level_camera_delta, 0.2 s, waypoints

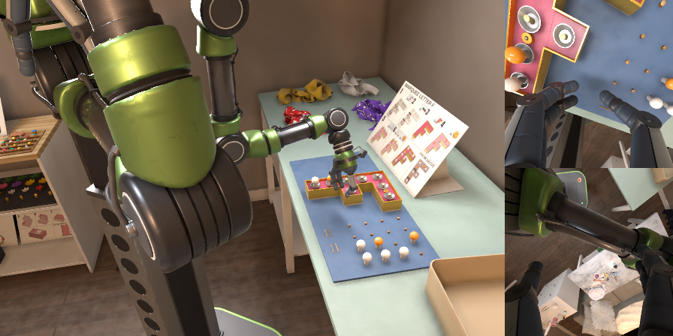R -219 137 429, 0 100 0, 89 0 -45, 126, tips 0 -75 146, 12 74 147, -12 74 147. L 224 818 1046, -2 100 3, 42 3 -91, 29, tips 0 23 145, 12 -22 146, -12 -22 146. Base. Camera 1736, -5 56 83, 100 9 0

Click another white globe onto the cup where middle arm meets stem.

R500500500500500500500 L511508426499500499501t500500500i500500500m500500500 B500500500
